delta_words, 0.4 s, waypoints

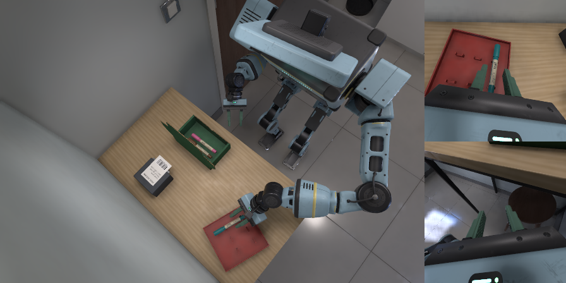R -19 1295 574, -3 57 -82, -100 0 4, 44. L -25 1175 107, -65 68 -35, -47 0 88, 35. Base. Camera 2040, -9 93 35, 99 10 0

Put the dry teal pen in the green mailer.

R right 0 L left 23 down 43 near 11 ccw 1 B500500500
